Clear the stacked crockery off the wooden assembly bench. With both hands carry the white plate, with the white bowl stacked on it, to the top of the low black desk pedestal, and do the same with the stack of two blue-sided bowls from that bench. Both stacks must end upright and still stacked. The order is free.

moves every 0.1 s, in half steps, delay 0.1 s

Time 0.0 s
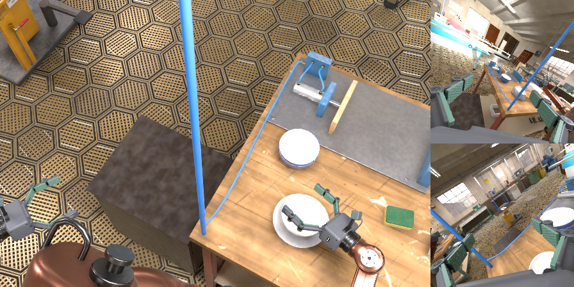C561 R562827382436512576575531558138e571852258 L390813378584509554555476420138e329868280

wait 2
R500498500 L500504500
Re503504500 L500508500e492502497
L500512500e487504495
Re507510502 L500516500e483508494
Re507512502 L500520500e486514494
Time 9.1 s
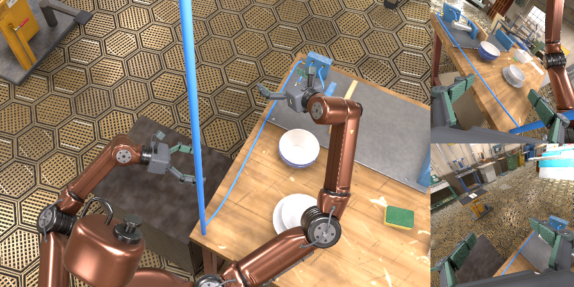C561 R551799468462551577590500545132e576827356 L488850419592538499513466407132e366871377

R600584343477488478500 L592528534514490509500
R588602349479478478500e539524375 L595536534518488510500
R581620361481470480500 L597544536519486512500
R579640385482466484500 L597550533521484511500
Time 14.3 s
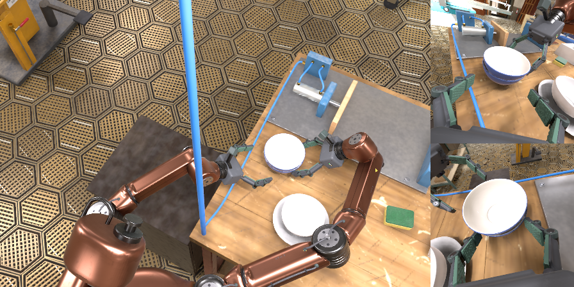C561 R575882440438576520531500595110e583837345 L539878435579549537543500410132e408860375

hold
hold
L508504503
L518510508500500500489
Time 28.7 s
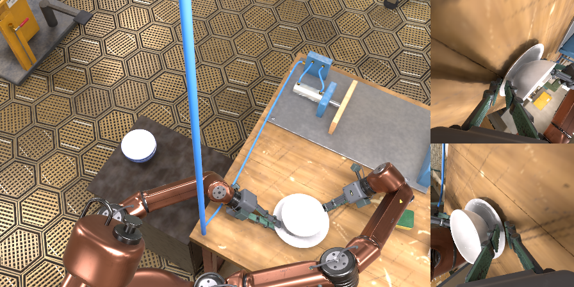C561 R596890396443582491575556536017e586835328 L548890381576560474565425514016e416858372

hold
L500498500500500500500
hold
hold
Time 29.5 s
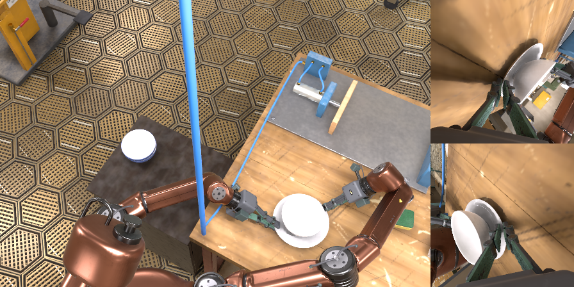C561 R595890396442581490574557534008e586835329 L549890381577559475563424513005e414858372

R453458525 L450456528
R437454532 L438454533
R434458535 L434460535
R448470527 L448472527
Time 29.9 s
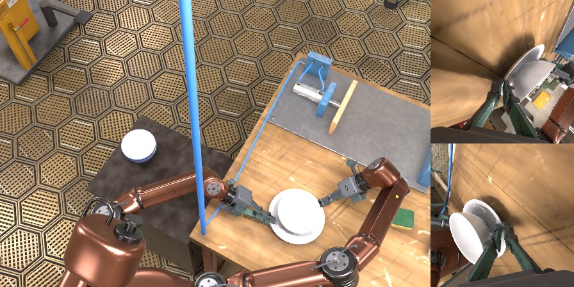C561 R590885399442581491575556535007e586834328 L543885385576560475564424513005e410855374

L468482516
hold
hold
R499494499
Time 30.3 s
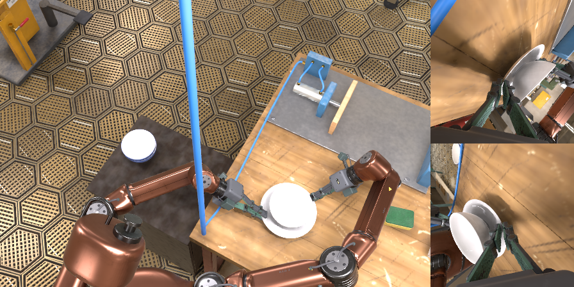C561 R584882403442581491574557535007e586834329 L537882388576559475564424513006e405854375

hold
R494494500e501508499 L494496500
R480490505 L479492506
R459482514 L457484516
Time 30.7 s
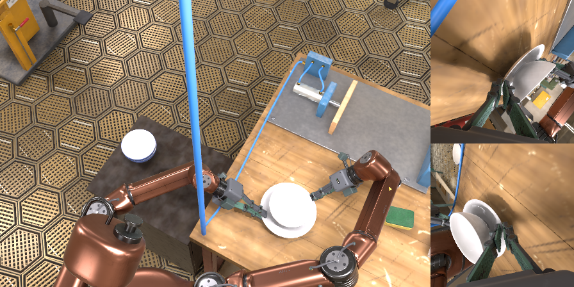C561 R584882403442581491574557535007e586835329 L537882388576559475564424513005e404854376

R431472526500500497500 L430474530497502503500
R407464535 L405466540496502501500
R385460545497502497500 L384462549494504503500
R371460550 L368462555
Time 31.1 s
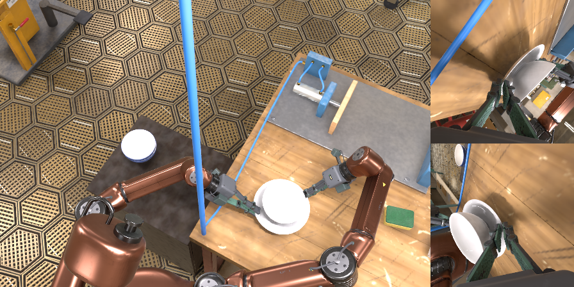C561 R576879406442581491575557535007e586835329 L529879392576559474564424513005e398854377

R363462552499502499500 L361464559494502503500
R358464554499502499500 L357466561494502503500
R357468555 L355472559493502501500
R354472558499500499500 L354476561e410494497
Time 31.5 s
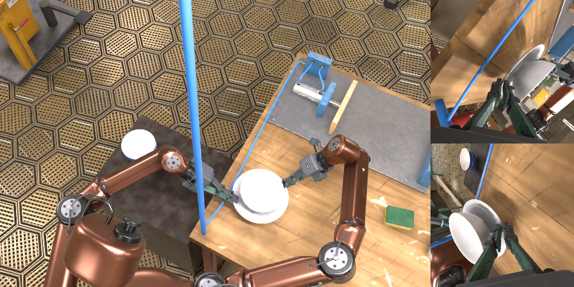C561 R557874414443582491576556532007e585834334 L509874400576558472563424513005e383853379

R352480559496500498500 L352484559
R352488559 L351490558494500503500
R353498556497498497500 L353500556
R353508556 L351510555494498503500
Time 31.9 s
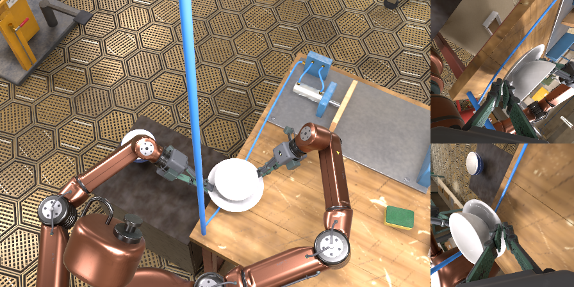C561 R532871424443582490576557531007e582833347 L485871410576557470563424515005e366854377

R354520555499496499500 L354522552
R355530554499494499500e458502592 L356534548496496501500
R358544551499494499500e453500591 L360548544496494501500
R363558547499492499500 L366562538496492501500
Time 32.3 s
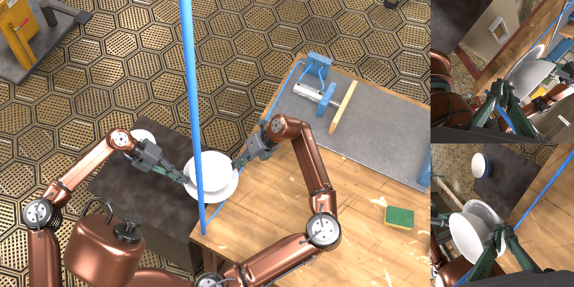C561 R513873431444582488576557531007e577833357 L466874417577556469563424516005e357857376

R369572541499492499500 L370576531496492501500
R376584537500490497500 L379588526497490503500
R384598535500490497500 L389600519498490504500
R392608531501488499500 L398610514498488504500
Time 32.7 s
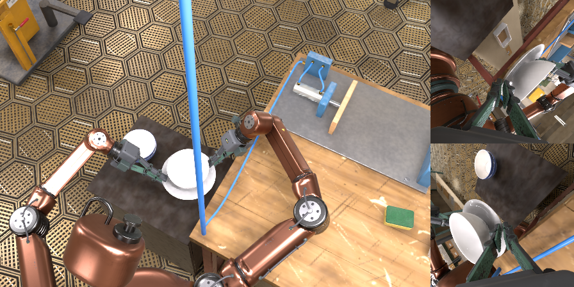C561 R493883438444582485575557533007e570834370 L446884423578555471561423519005e345864372

R400616528501486499500 L406618508498486504500
R409620525501486499500e444538575 L416624504498486504500
R422618522501486499500e443538568 L428620502498486504500
R433608519501488499500 L441612501498486504500
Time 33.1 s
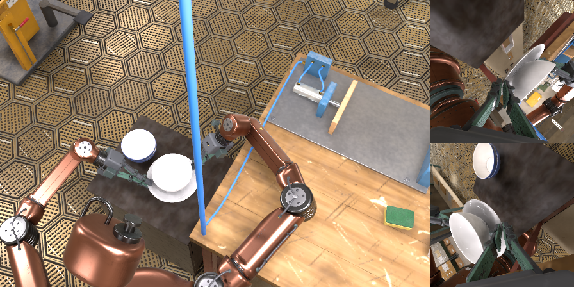C561 R476903443446582481573557538007e559841385 L430903425580555477560423523005e332875364

R449590515501490499500 L455592499498488504500
R463570510503492497500 L468572498498490504500
R479544506503494497500 L480546499
R489524502 L490524498
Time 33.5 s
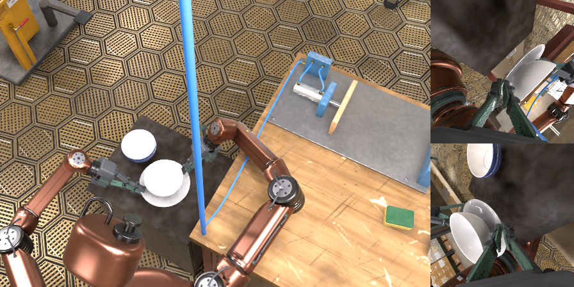C561 R468915446446581478570558541007e554846391 L423916425581555481559423527005e328881360

R497508500
hold
hold
hold
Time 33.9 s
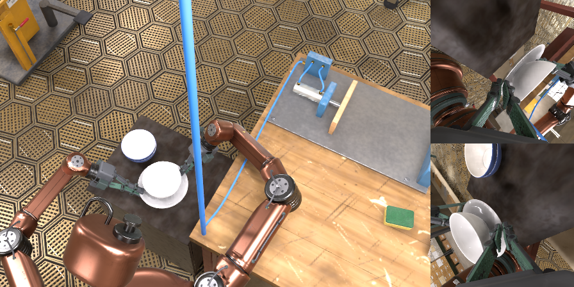C561 R466918446447582478570557542007e553847392 L422919425581556482559424527005e327882359

Re499488499
Re493476501
Re489458500
Re484450501
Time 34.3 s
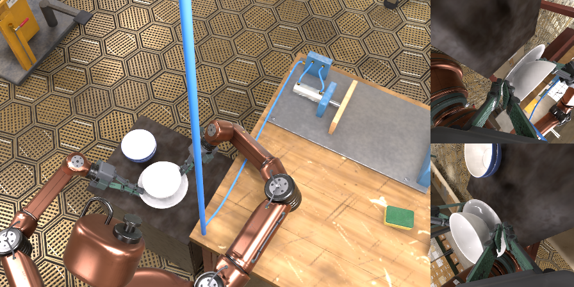C561 R466919446447582477570557542007e552846392 L422919425581556482559424527005e327882359

Re482446501
Re479446501 Le503492503
Re476446501 Le503494503
Re473444501
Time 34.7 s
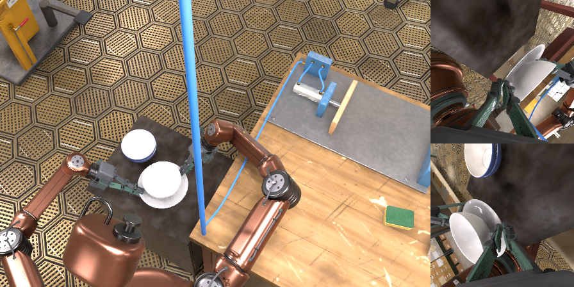C561 R466919446447582477570557542007e549838392 L422919425581556482559424527005e327882359

Re472448502
Re470446500
Re467446500
hold
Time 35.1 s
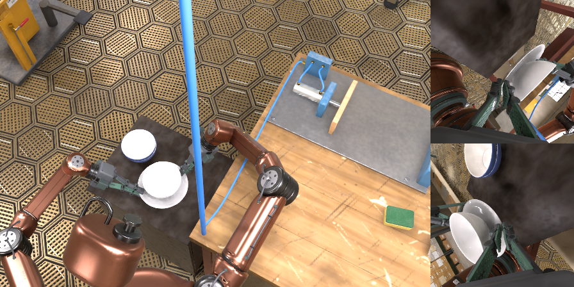C561 R466919446447582477570557542007e546832392 L422919425581556482559424527005e327882359

hold
hold
hold
hold
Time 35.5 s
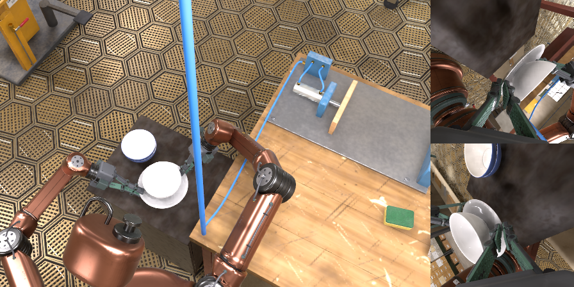C561 R466919446447582478570557542007e543828393 L422919425581556482559424527005e327882359

hold
R493514504501498499500 L493514501497496503500
R483532508501494499500e485532522 L484532501497494503500
R470556515501492499500e478554535 L474558502497490503500
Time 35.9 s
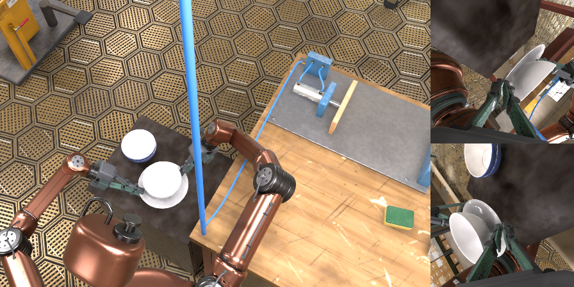C561 R466919446447582477570557543007e542829394 L422920425581556482559424527005e327883359

R461576520501488499500e468576544 L467578503499488501500
R454592527501486499500e455592551 L464594506499486501500
R448604532501482499500 L462606509497482503500
R445608541501480499500 L460608513496480504500
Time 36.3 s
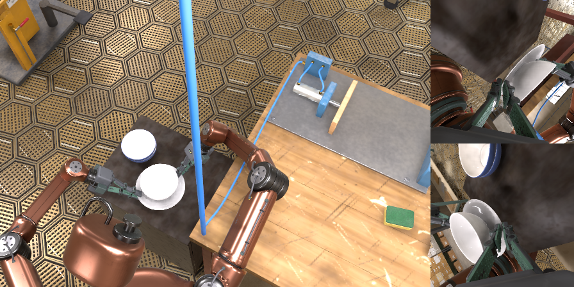C561 R460931450448582474567558547007e536842401 L417931425582555487556423531005e325890355

R443606548503480497500 L461606517497478506500
R449592548503480497500 L467592520497478506500
R456576547504484499500 L472576520497480506500
R471560533504490499500 L481560515
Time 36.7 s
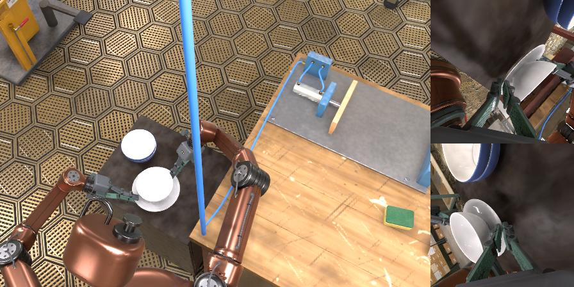C561 R453945456451581468562558553007e525854407 L412946428583556494554424536006e324896352

R482550519 L490548510
R494538508 L497538503
R500528503 L500528500
L500516500
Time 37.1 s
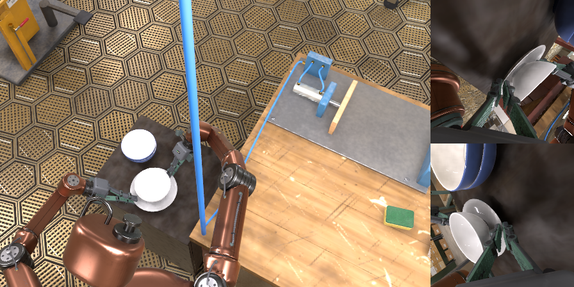C561 R449954460453582466560558556007e516865410 L410955430582557498552425539006e325900350

R500506500
hold
hold
hold
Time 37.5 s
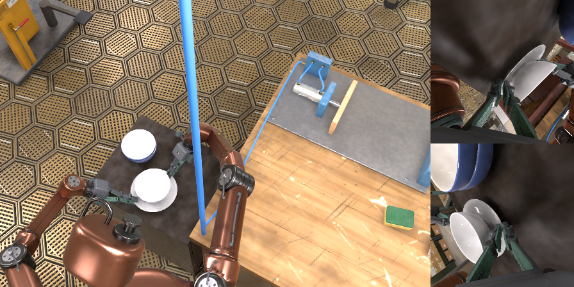C561 R449955460453582466560558556007e515865410 L410956430583556498552424539006e326901350

hold
R501502499504500499513 L501500499500498500514
R503498500504498499519 L499496499500498500520
R507488504 L490488498
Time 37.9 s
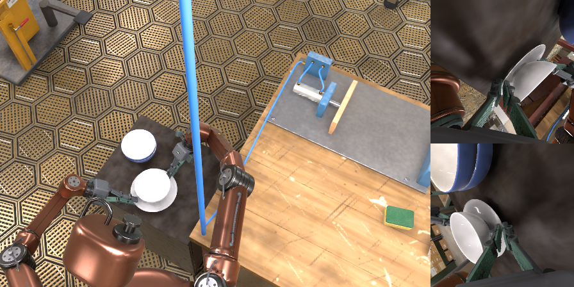C561 R449956460453582467560557556007e515865410 L410956429583556498552424539006e326901350

R514474512 L478478494
R522456520500500500500 L459466489
R527440526 L447454487
R527418526e504460499 L444434490
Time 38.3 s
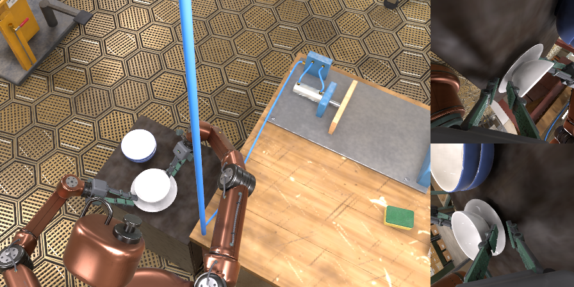C561 R451953461454582467560556557026e516864410 L408954429583556499552424540026e323900349

R526400522 L445418494
R522384518 L448404497
R519378515 L450398500
R518390513 L456406500e470442495
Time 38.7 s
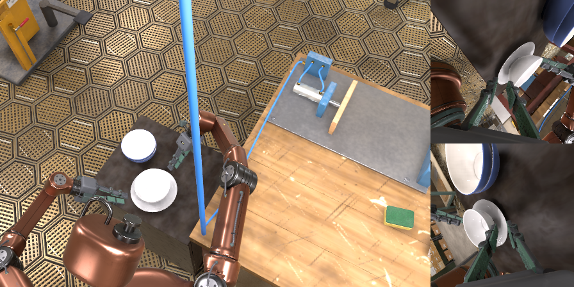C561 R455940465453582467560557556026e517857409 L399943428583556500552424540026e317894346

R514408512 L465422500
R510440507 L477446499
L487472498
R503486500
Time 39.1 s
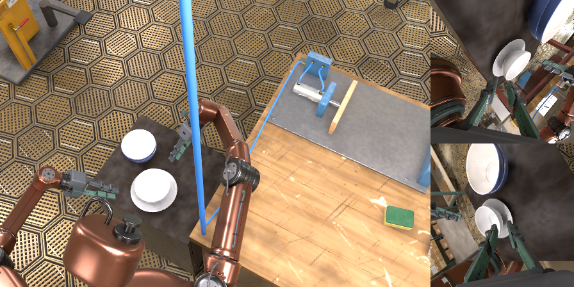C561 R457924467453582467560557557026e518850408 L393930428583556499552425540026e312885345

L497496500
hold
hold
hold
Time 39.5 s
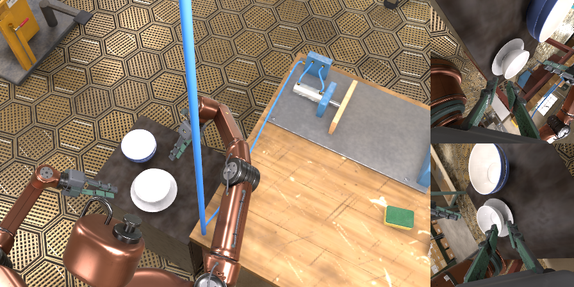C561 R457923467453582467560557556026e518849408 L392929428583556499552424540026e312885345

hold
hold
R501500499 L501500499
hold
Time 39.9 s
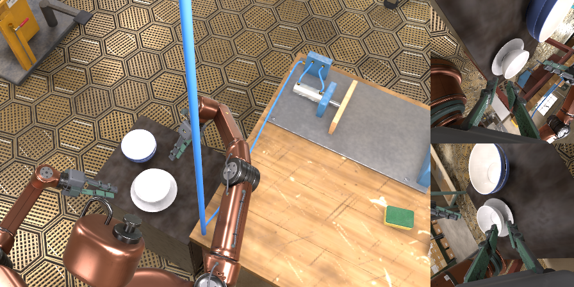C561 R457923467453582467560557556026e518849408 L393929428583556499552424540026e312885345

hold
hold
hold
hold
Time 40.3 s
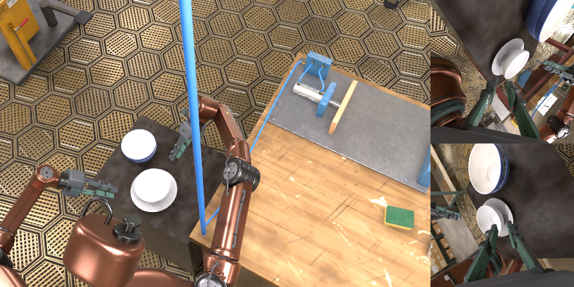C561 R457923467453582467560557556026e519849408 L393930428583556499552424540026e312885345

hold
hold
hold
hold
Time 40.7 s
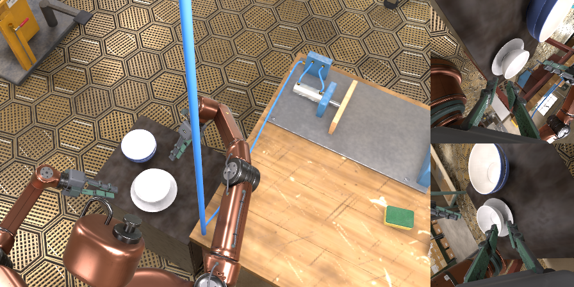C561 R457923467453582467560557556026e519849408 L393930428583556499552424540026e312885345

hold
hold
hold
hold
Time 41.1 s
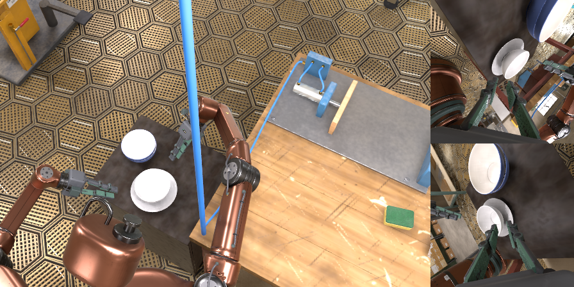C561 R457923467453582467560557556026e519849408 L393930428583556499552424540026e312885345

hold
hold
hold
hold
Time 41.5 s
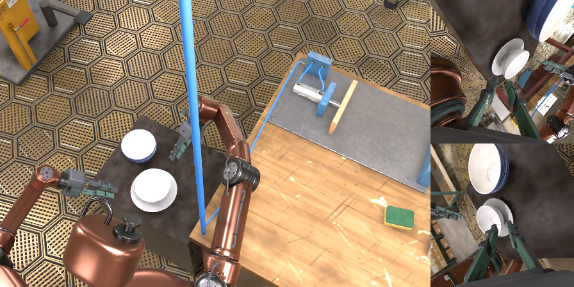C561 R457923467453582467560557556026e519849408 L393930428583556499552424540026e312885345

done
